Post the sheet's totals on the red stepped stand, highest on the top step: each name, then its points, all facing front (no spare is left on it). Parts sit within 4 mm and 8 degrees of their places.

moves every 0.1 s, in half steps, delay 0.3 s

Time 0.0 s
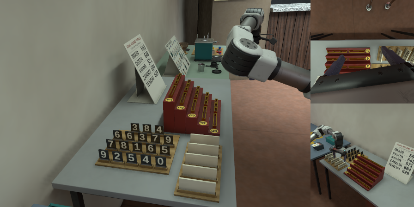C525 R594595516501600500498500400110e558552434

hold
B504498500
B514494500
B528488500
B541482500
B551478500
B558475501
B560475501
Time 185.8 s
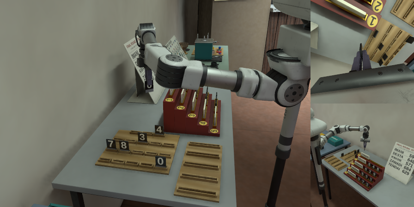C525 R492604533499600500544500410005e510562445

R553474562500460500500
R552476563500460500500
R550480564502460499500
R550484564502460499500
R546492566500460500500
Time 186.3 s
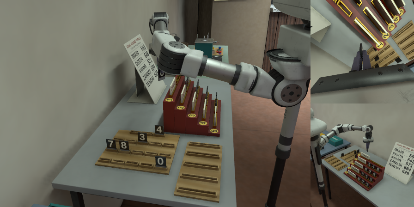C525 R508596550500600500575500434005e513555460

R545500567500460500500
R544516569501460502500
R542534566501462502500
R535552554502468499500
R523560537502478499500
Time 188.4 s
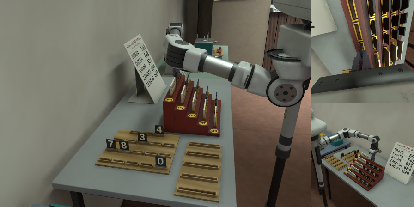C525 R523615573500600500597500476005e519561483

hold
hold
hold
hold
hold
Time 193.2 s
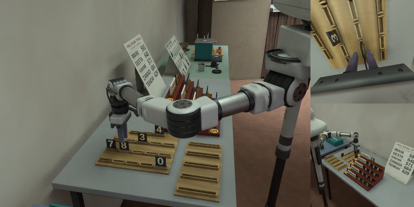C525 R461651482500600500475500403026e515588409

R500508500
hold
hold
R500500500500500500485
hold
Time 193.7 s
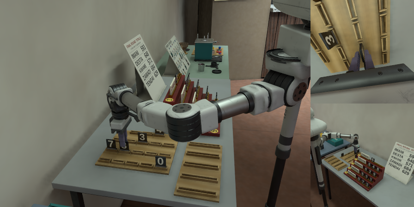C525 R461654482500600500475500403015e515589409

hold
hold
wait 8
R500476500
R501452502
R506426515500494500500
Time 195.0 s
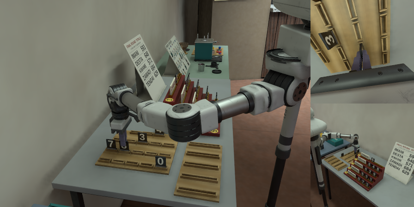C525 R461654482500600500475500403005e515589409

R516416532500488500500
R525412557500480500500
R533418571500474500500
R539428581500472500500
R539434586500470500500
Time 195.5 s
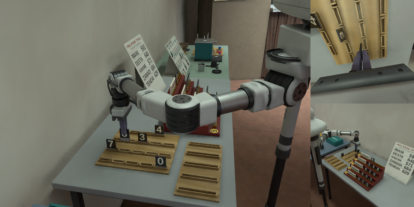C525 R463637488500600500482500402005e514580412

R541438589500468500500
R542442594500468500500
R544448594500468500500
R545450596502468499500
R543450595500466500500
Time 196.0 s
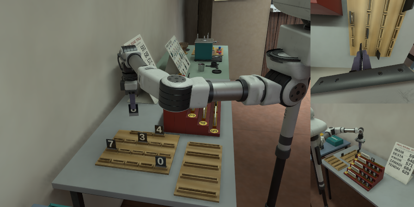C525 R474620509500600500509500400005e510571426

R544452597500466500500e500476585
R545454599500466500500e504480588
R545458599502466499500
R545458599501466502500
R545460599501466502500
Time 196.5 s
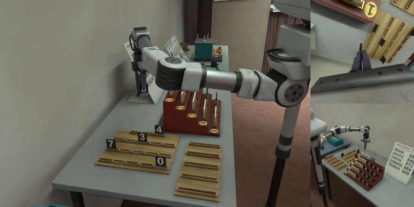C525 R485608533500600500537499407005e509564447

R547460600501466502500
R547464600500464500500
R550466600500464500500
R552470599502464499500
R555474597503462501500
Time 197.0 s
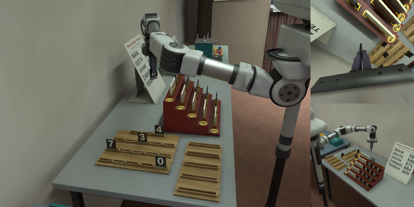C525 R496598558500600500563500422005e515558471

R559482593501460502500
R564492581501460502500
R566506568500460500500
R567528545500460500500
R567546524500462500500
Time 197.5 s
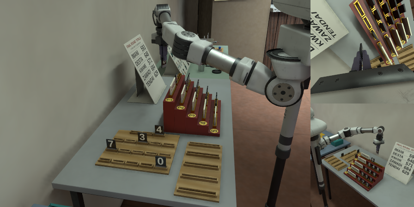C525 R511593582500600500585500448005e528555495

R555560503501470502500
R538564494502478499500
R521556493502488499500
R508540498
R502524499
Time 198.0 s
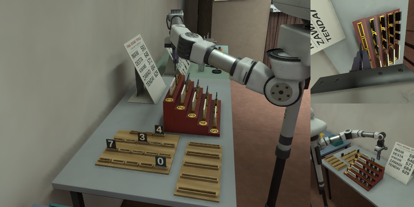C525 R526604587499600500597501474005e528559498

R500514500
hold
hold
hold
R500508500
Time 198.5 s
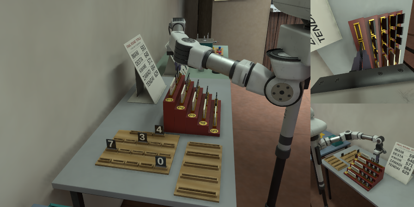C525 R527610587500600500597500476005e527562496

R499518498500498500500
R499526498
R499524498
R500520500
R500514500500500500512
hold
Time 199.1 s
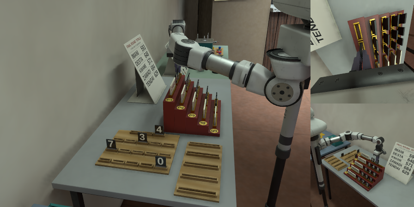C525 R527614587500600500597500477005e526564496

hold
hold
hold
hold
hold
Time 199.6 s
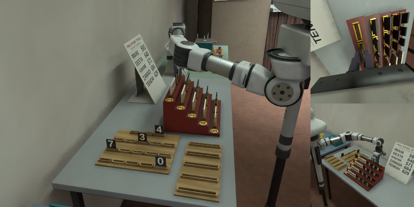C525 R527616587500600500597500477017e526565496

hold
hold
R500476500
R499452498500502500500
R491432492502510499500
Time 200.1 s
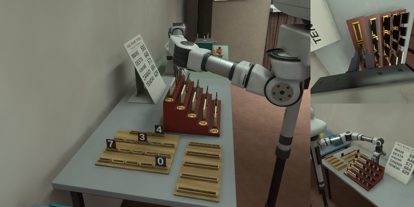C525 R527616587500600500597500477017e526565496

R479430484503522498509
R467438475506530499500
R463450471508536498500
R461464467507540496500
R461472467507542496500
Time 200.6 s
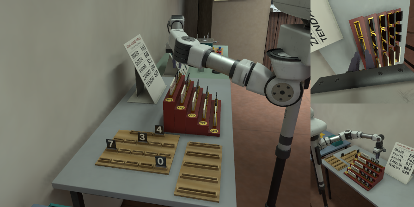C525 R523601584501600503593500464021e525558493

R462480466506540494500
R461486464506540494500
R461490464506540494500
R461496464506540494500
R461498464505540493500
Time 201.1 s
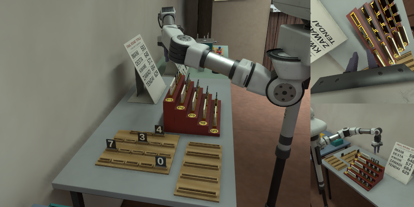C525 R514595577506600508578500437026e520558483

R460500463505540493500
R462502462505540493500
R461502460504540491500
R462506457502542492500
R461510455502542492500e494500485
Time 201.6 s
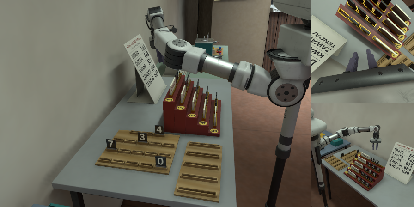C525 R503594566516598509549500413026e516560476

R463512452502540492500e493496483
R463516447502540492500e493494476
R468526440500540491500e491500473
R472536431500540491500e489500460
R481550419500536491500e483506438
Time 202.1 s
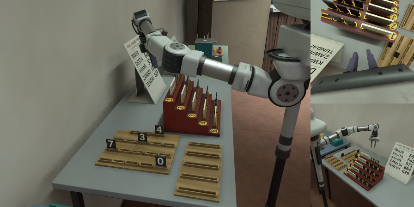C525 R495596556525597505519500402026e514561471

R490564409499532494500e479518422
R505576407499526494500e479532411
R514582411500520496500
R523584415498514497500
R527584418499510498500
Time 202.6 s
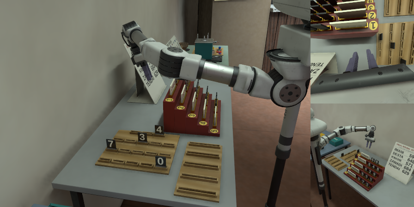C525 R490610535531595496486500401026e510565455

R528588424499508498500
R526592432499506498500
R521588451499504498500
R513580470499504498500
R506560485
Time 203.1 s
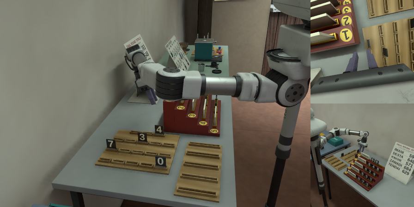C525 R496629516533594492477500403026e508575434

R502542495
R500524500
R500514500
hold
hold
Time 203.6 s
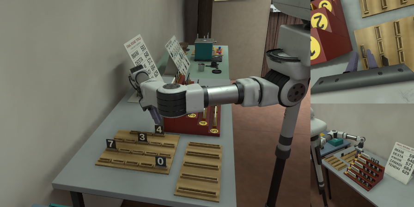C525 R498645511533594491475500403026e509583430

hold
R499514503500498500500
R500528504500498500489
R501538502
R500534500
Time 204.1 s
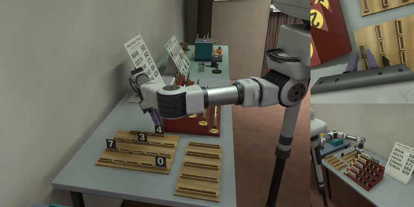C525 R498647511533594491475500403026e509583430

R500526500
R500516500
R500508500
hold
hold
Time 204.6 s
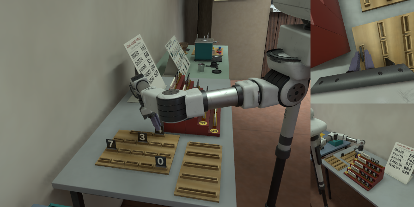C525 R498655511533594491475500403015e509587431

R500500500500500500485
hold
hold
hold
hold
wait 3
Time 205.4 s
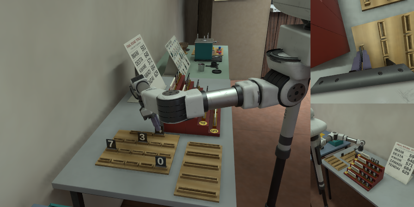C525 R498655511533594491476500403005e509587431

R500476500
R499450503500498500500
R492420514500492500500
R486406528500484500500
R481402552500474500500
R484410569500466500500
R493422585500460500500
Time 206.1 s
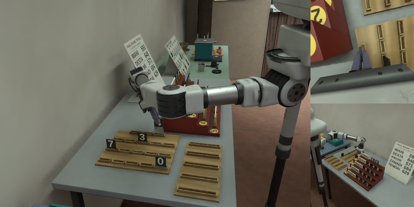C525 R496639515534594494483500401005e509581432

R502434593500458500500
R511444597500458500500
R519450599503458501500
R527454600503460501500
R531454600501460502500
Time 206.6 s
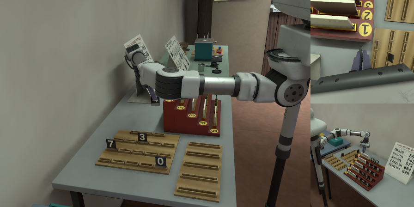C525 R496622534534594504514499401005e508572447

R534456600500458500500
R537456601500458500500
R540458599502458499500
R544458597501458502500
R545460596501458502500
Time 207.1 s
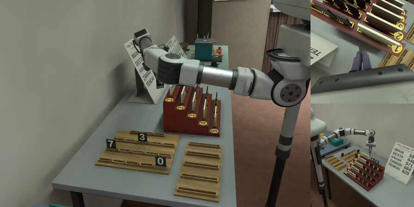C525 R503611559530594516548499412005e511566463

R547462595500458500500e532464565
R548466592502458499500
R548468588503458501500
R549476583501460502500
R549486574500460500500
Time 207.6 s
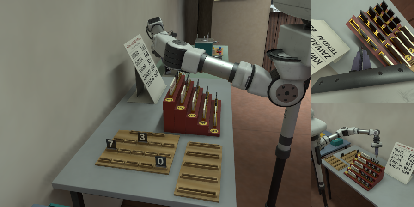C525 R516600586522594527578500438005e518558480

R547504558500458500500
R542520541501460502500
R531538519501466502500
R523550503502476499500
R511550499501486497500
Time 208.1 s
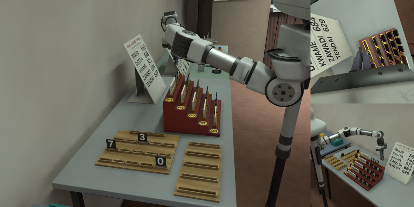C525 R527599600512594532594500465005e526553491

R503540498
R500524500
R499516498
hold
hold
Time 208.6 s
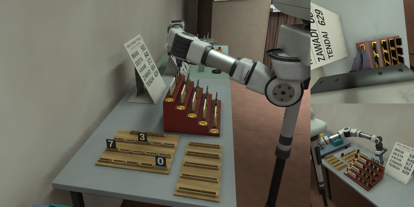C525 R530610600509594533597499477005e524556490

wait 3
R501506502
R501514502
R501520502
R500520500
R500516500
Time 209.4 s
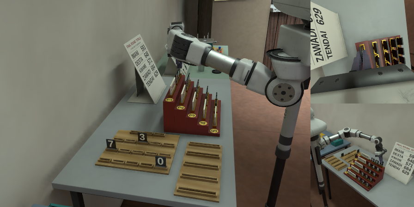C525 R530612601509594533597499476005e524557490

R499512498500500500512
hold
hold
hold
hold
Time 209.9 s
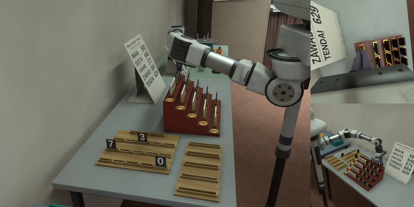C525 R530615600509594533597500476014e523558490

hold
hold
hold
R500496500
R500480500
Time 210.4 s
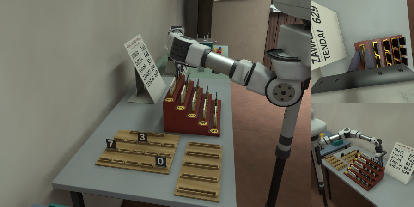C525 R530615600509594533597500476017e523558490

R503458501
R510436497
R521428493501500502540
R545438482498500501540
R569454475500500500540
